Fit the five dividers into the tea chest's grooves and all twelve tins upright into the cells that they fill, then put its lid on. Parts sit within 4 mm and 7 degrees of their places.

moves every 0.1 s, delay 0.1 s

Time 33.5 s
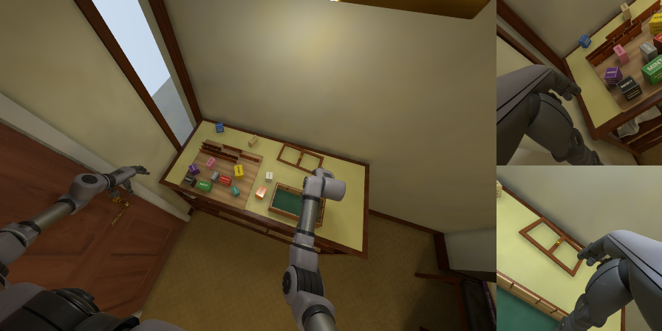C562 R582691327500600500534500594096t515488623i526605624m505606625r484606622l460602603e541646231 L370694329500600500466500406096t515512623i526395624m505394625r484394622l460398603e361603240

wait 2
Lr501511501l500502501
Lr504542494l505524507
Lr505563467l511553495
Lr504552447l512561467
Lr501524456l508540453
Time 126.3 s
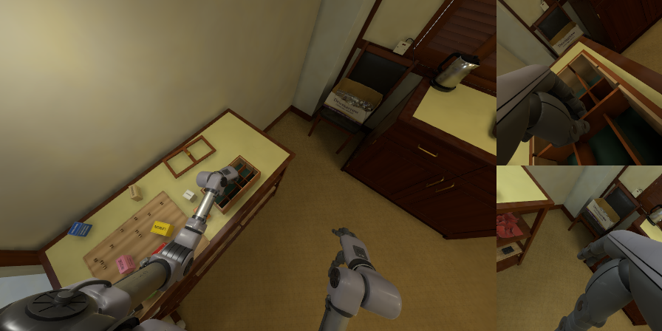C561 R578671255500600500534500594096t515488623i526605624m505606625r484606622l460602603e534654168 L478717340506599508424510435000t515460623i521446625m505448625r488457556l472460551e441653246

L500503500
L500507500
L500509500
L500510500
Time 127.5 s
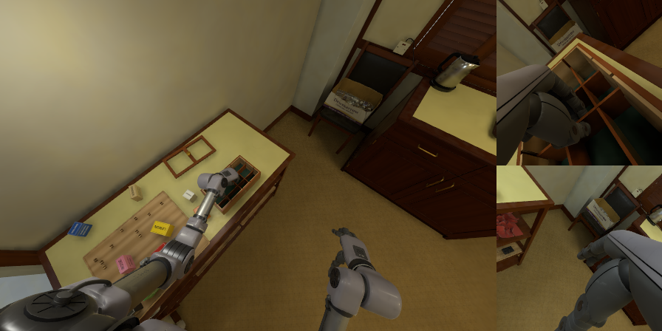C561 R578671255500600500534500594096t515488623i526605624m505606625r484606622l460602603e534654168 L478722341506599508424510435002t515462624i521444625m505446625r488457556l472460551e442653247

L500498500t500503500i500497500
L500489499
L498479498500499500500t500502500i500498500m500496500r500501503l500501502
L492469494500494500500t500505500i500495500m500493500r500501505l500501504
L483464488500488500500t500508500i501492500m500490500r500501505l500501504
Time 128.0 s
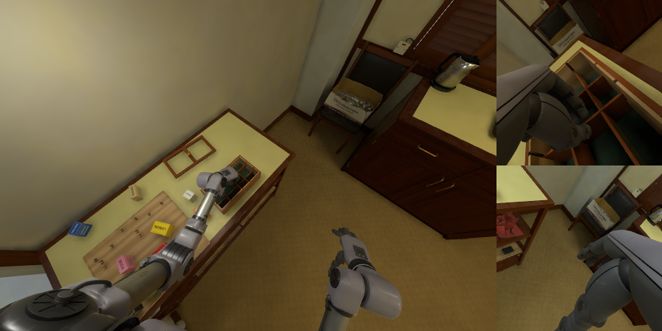C561 R578671255500600500534500594096t515488623i526605624m505606625r484606622l460602603e534654168 L478715340506599508426510434009t515465624i522441625m505442625r488458557l472460552e440654243

L472470479499479500500t500511500i501489500m500489500r500501506l500501505
L462480473498472501500t500512500i501488500m500489500r500501505l500501504
L458489470498469501500t500512500i501488500m500489500r500501504l500501504
L457493469499468501500t500512500i501489500m500489500l500501502
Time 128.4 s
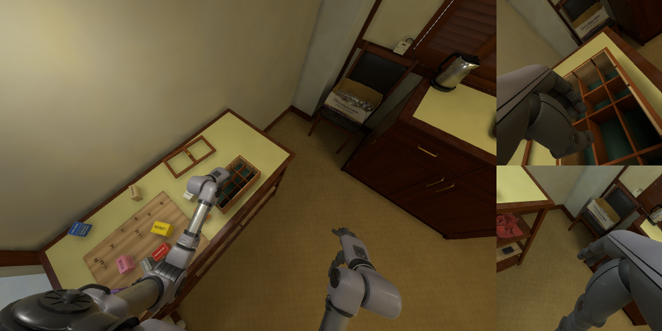C561 R578671255500600500534500594096t515488623i526605624m505606625r484606622l460602603e534654168 L464703330503600508451508413034t515477624i523428625m505429625r489459564l473462558e434656225

L456496468499468500500t500512500i501489500m500489500
L456497468499468500500t500512500i501489500m500489500
L456498470498468501500t500511500i501489500m500489500
L457499470498468500500t500511500i501489500m500488500r500500501
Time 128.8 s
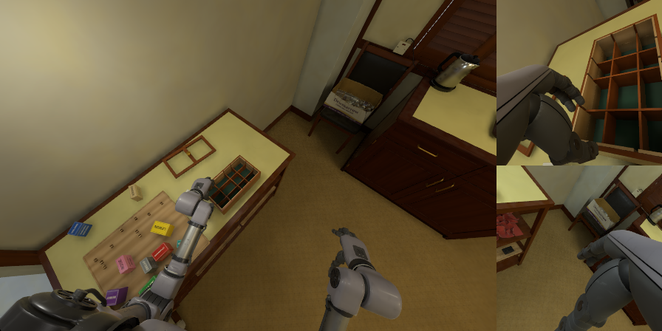C561 R578671255500600500534500594096t515488623i526605624m505606625r484606622l460602603e534654168 L445701317500600507496507400062t515492624i524414625m505415625r489460565l473462559e428654209

L455500469499467500500t500511500i501489500m500488500
L456502469499468500500t500510501i501492501m500490500
L456503469498468500500i501495500
L455504469498468500500t500503500i500498500
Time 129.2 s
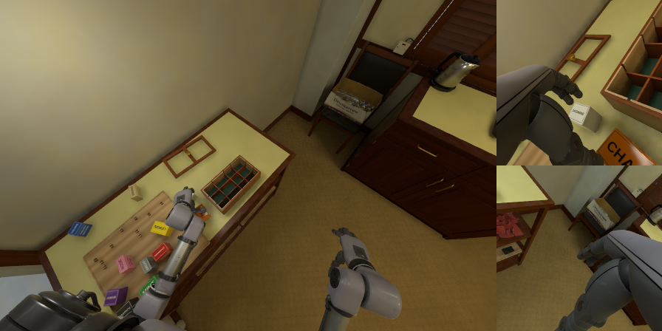C561 R578671255500600500534500594096t515488623i526605624m505606625r484606622l460602603e534654168 L427701304498600504543504410090t515506625i525401626m505401625r489460566l473462559e418650199

L455504470499468500500
L455505469499468500500
L456505469498468499500
L459506471499470499500
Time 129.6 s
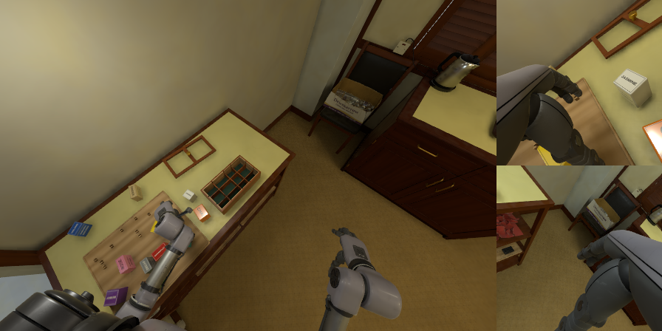C561 R578671255500600500534500594096t515488623i526605624m505606625r484606622l460602603e534654168 L408703290499600502579502439092t515507624i525400625m505400625r489460566l473462559e406645195

L463506475499474500500
L471507480499479500500
L480508487499485500500
L488508492499491500500
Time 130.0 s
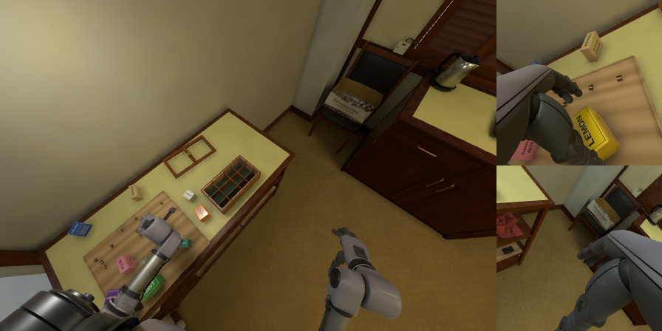C561 R578671255500600500534500594096t515488623i526605624m505606625r484606622l460602603e534654168 L395705281500600501595500469092t515507624i525400625m505400625r489460566l473462559e397641195

L494506496
hold
hold
hold
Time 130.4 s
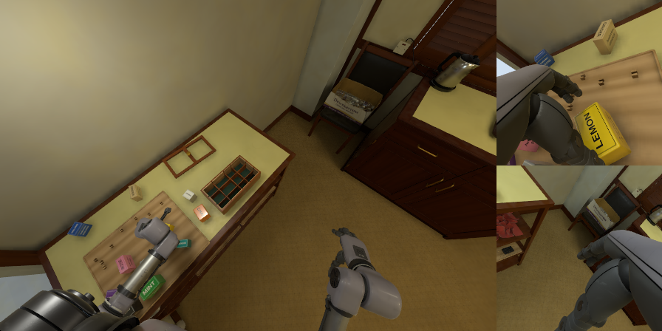C561 R578671255500600500534500594096t515488623i526605624m505606625r484606622l460602603e534654168 L391708279500600500597500476092t515507624i525400625m505400625r489460566l473462559e395640196

hold
hold
L501500499
hold
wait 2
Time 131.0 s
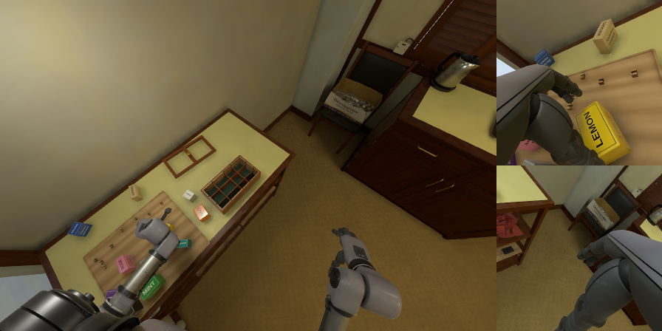C561 R578671255500600500534500594096t515488623i526605624m505606625r484606622l460602603e534654168 L391708279500600500597500476092t515507624i525400625m505400625r489460566l473462559e395640195

L500505500
L499509500500499500500
L499513501
L500516501t500498500i500502500m500501500
